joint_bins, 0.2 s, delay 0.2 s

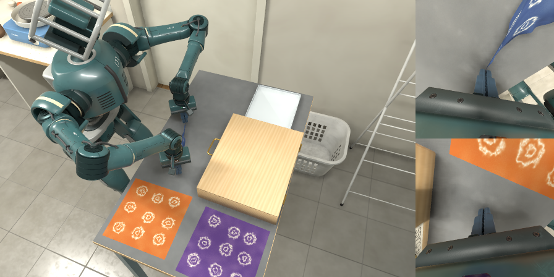R joints 108 27 -126 108 -81 59 -53, 417 -115 23, 0 0 -100, -81 -58 0, 2. L joints 91 43 -108 128 -100 77 -148, 327 140 21, -1 1 -100, -81 -58 0, 2. Torso joints 351. Base. Camera 827 -661 1091, -27 55 -79, 92 38 -5

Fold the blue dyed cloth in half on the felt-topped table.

128 130 128 128 128 128 126 7 128 131 128 130 127 128 127 4 128 128 128 128
